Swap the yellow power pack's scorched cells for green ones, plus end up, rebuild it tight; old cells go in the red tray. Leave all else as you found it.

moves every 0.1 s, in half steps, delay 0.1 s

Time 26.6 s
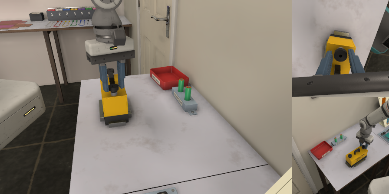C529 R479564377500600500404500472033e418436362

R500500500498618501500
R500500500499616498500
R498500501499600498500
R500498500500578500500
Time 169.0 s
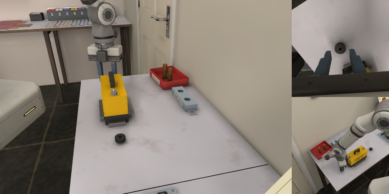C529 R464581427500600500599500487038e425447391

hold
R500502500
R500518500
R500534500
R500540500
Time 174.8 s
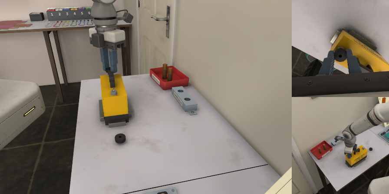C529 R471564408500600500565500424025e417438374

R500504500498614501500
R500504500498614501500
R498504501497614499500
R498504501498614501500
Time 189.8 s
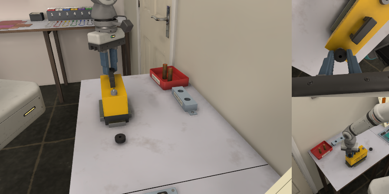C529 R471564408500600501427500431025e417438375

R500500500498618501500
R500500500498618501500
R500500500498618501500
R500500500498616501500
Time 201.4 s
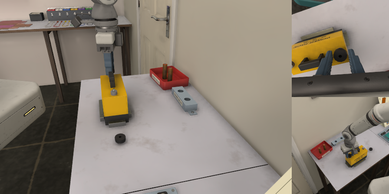C529 R471564408500600500497500600033e417438375

hold
hold
hold
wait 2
R500500500500528500500
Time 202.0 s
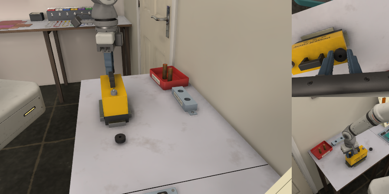C529 R471564408500600500496500600026e417438375

R500500500500558500500
R500500500499586498500
R500500500499602498500
R500500500499612498500
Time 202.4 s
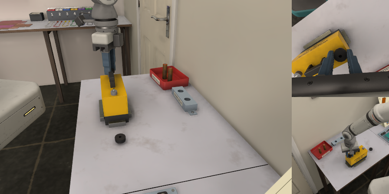C529 R471564408500600500539500592026e417438375

R500500500500614500500
R500500500500614500500
R500500500499614498500
R500500500497614499500
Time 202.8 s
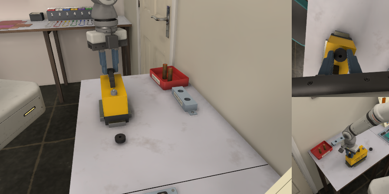C529 R471564408500600500593500536026e417438375

R500500500497614499500
R500500500500616500500
R500500500499616498500
R500500500499614498500
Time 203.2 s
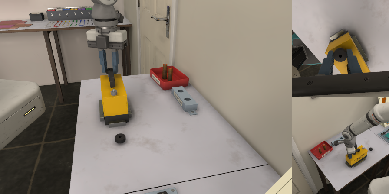C529 R471564408500600500590500457026e417438375

R500500500499614498500
R500500500499614498500
R500500500497614499500
R500500500498614501500
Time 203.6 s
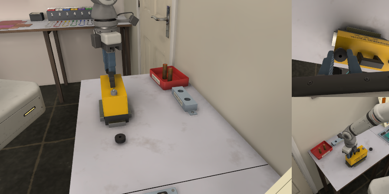C529 R471565408500600500532500405026e417438375

R500500500498616501500
R500502500497616499500
R500502500497612499500
R500502500498596501500
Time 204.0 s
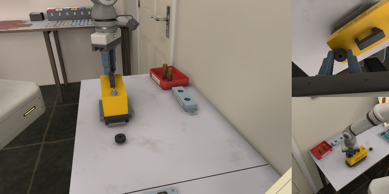C529 R471565408500600500454500411026e417438375

R500500500500576500500
R500500500500546500500
hold
hold
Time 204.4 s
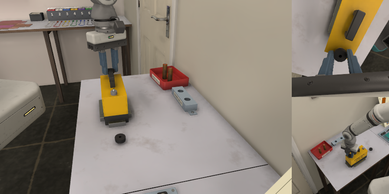C529 R471565408500600500421500439026e417438375

R500500500500504500500
hold
R500500500500504500510
hold
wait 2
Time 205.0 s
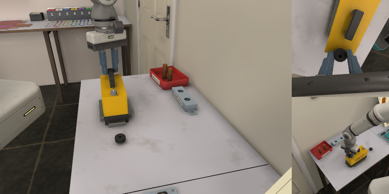C529 R471565408500600500420500439032e417438375

hold
hold
R498488501
R501472497
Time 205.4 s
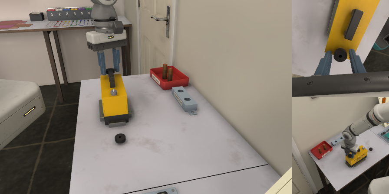C529 R471564408500600500420500440036e417438374

R506456475500496500500
R511452446500492500500
R520464417500490500500
R523484400500488500500
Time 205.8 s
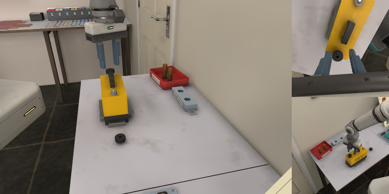C529 R473555399500600500423501437036e411435368

R525504392498488501500
R525514392498488501500
R525528395498488501500
R524538397500488500500
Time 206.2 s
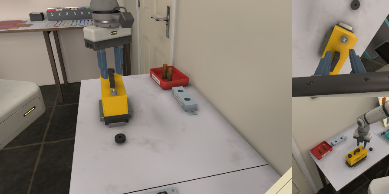C529 R478558377500600500428500430036e414435361

R522552403500488500500
R521564410500488500500
R516580428497490499500
R512586447497492499500
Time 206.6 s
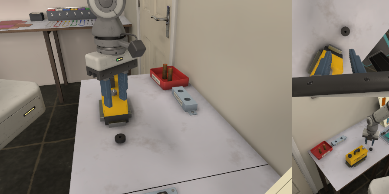C529 R483570359500600501434500425036e425439356

R506572471497494499500
R504548485500496500500
R500524496
hold
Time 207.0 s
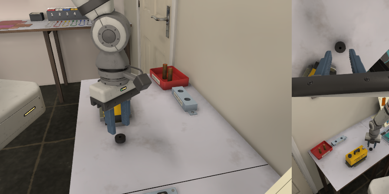C529 R484581355499600500436500423036e435444354

hold
hold
R500518500
R500536500
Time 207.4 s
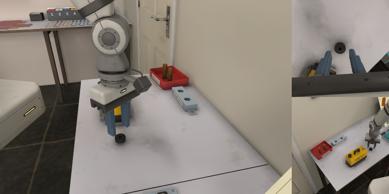C529 R484582355500600500436500423036e436444354

R500542500
R500532500
R500518500
hold
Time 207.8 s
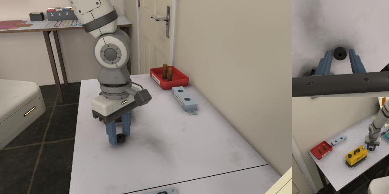C529 R484589355499600500436500423036e441448354

hold
R500498500499500498464
hold
R498500501500500500500
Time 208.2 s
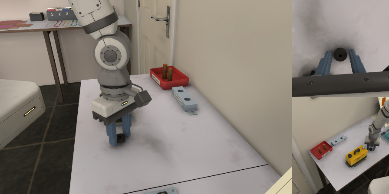C529 R484589355500600500436500423031e441448354

hold
hold
R500500500
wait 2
R500488500
R500476500500494500500
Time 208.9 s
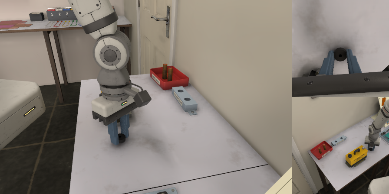C529 R484589355500600500436500423025e441448354

R498460505500462500500
R497450512500428500500
R495446518500402500500
R495448522501392502500
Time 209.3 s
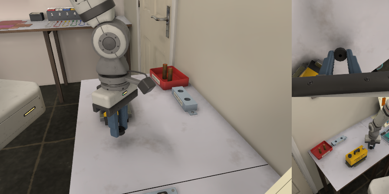C529 R483581356500600500465500406025e433443355

R493452523501388502500
R494456525503386501500
R493458526502386499500
R495458527502388499500
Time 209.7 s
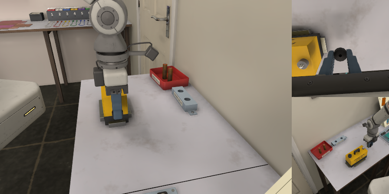C529 R482571361500600500542500409025e424439357

R493460528500388500500
R493462528500386500500
R493462528501386502500
R493462528501386502500
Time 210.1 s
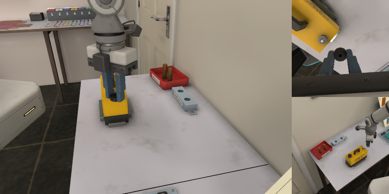C529 R481563367500600500594500467025e417436359

R493464528501386502500
R494464529502388499500
R494466529502388499500
R493470528502392499500
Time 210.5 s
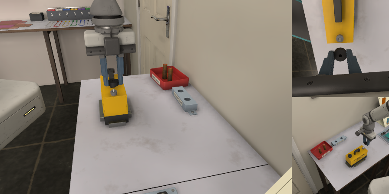C529 R479556373500600500590500544025e412434359

R493482523501414502500
R496490515501440502500
R499498507500470500500
hold
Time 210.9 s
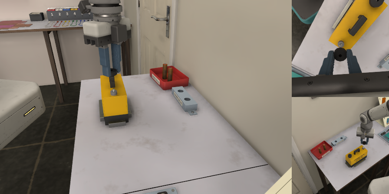C529 R478552377500600500553500585025e410433360

R498500501500498500500
hold
hold
R500516500
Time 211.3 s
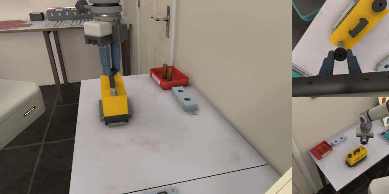C529 R478552377500600500552500586025e410433360

R500532500
R502546499
R499548498
R499538498
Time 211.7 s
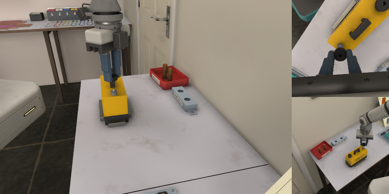C529 R478559377499600500552501586025e415435362

R500526500
hold
hold
hold
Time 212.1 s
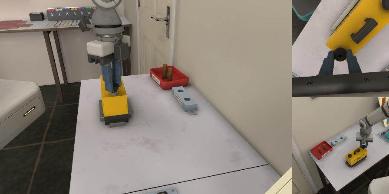C529 R479563377500600500552500586025e418436362

R499502503500526500500
R499502503500556500500
R499502503500586500500
R499502503500602500500
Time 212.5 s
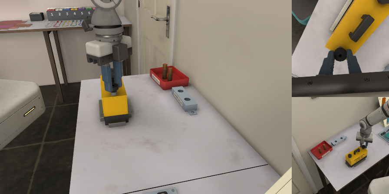C529 R478563377500600500571500570025e418436362

R499502503500612500500
R499502503500614500500
R499502503498614501500
R499502503498614501500
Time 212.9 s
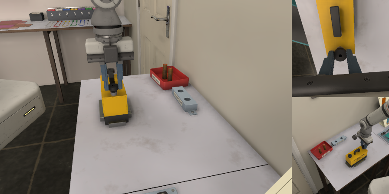C529 R478563377500600500600500501025e418436362

R499502503498614501500
R501502502500616500500
R501502502500616500500
R501502502498614501500
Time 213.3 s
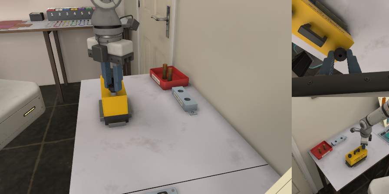C529 R478563377500600500571500429025e418436362

R501502502498614501500
R501502502498614501500
R501504502497614499500
R501504502497614499500
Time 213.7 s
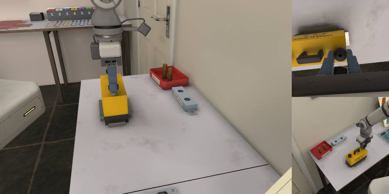C529 R478563377500600500500500400025e418436362

R501502502498614501500
R501502502498616501500
R500504500498616501500
R500504500498614501500
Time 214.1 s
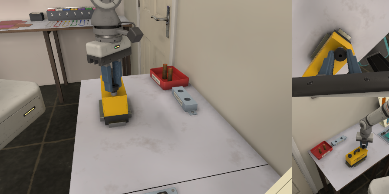C529 R478563377500600500428500430025e418436362

R500504500498614501500
R500504500498614501500
R500504500498614501500
R500504500498614501500
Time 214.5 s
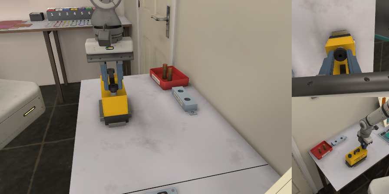C529 R478564377500600500400500502025e418436362

R500504500498614501500
R500504500498612501500
R498504501498598501500
R498504501499576503510
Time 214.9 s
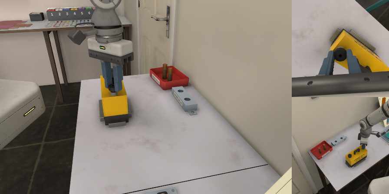C529 R479564377501600500430500572025e418436362

R498504501499544503508
R498502501498518501500
R500500500
hold
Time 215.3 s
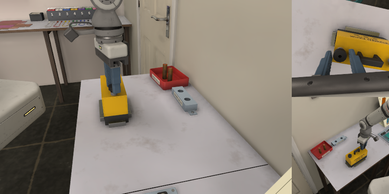C529 R478564377500600500452500588033e418436362

hold
hold
hold
hold
R500500500500474500500
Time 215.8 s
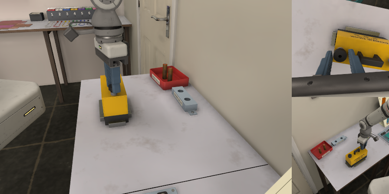C529 R478564377500600500452500588033e418436362

R500500500501442502500
R500500500501412502500
R500500500502394499500
R500498500502384499500
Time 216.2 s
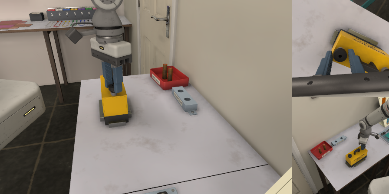C529 R479564377500600500419500558033e418436362

R500498500500382500500
R500500500501382502500
R500500500501380502500
R500500500503380501500
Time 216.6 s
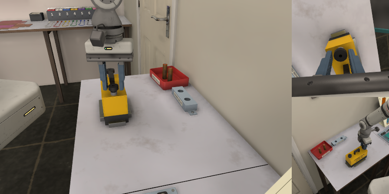C529 R478564377500600500402500479033e418436362

R500500500502382499500
R500500500500382500500
R500498500500382500500
R498498501500382500500
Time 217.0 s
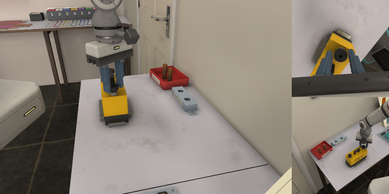C529 R479564377500600500450500414033e418436362

R499500498503382501500
R500500500501380502500
R500500500500382500500
R500500500500382500500
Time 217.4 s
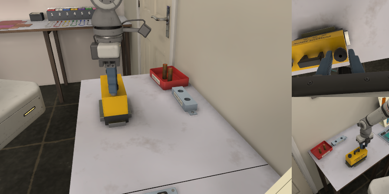C529 R479564377500600500530500405033e418436362

R500500500502382499500
R500500500502380499500
R500498500500380500500
R498498501500382500500
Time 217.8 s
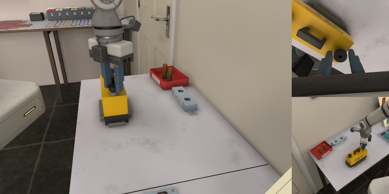C529 R478564377500600500591500458033e418436362

R500500500500382500500
R500500500501382502500
R500500500501382502500
R500500500502382499500
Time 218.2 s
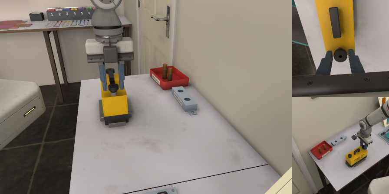C529 R478564377500600500592500539033e418436362

R499500498502384499500
R499498498500400500500
R500498500500422500467
R501500502500454500500
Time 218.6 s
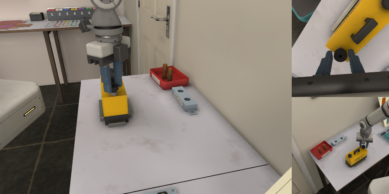C529 R478564377500600500541500591033e418436362

hold
R500500500
hold
hold
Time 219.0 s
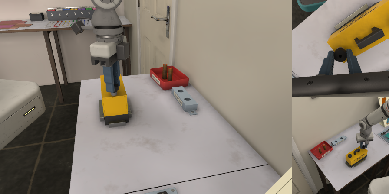C529 R478564377500600500528500596025e418436362

hold
hold
R501500502500528500500
R500500500500558500500
R500500500500588500500
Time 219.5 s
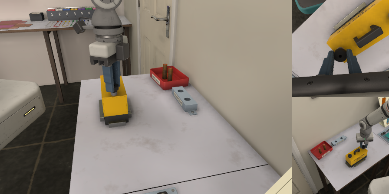C529 R478564377500600500545500589025e418436362

R500500500500606500500
R500500500500616500500
R500500500497618499500
R500500500498620501500
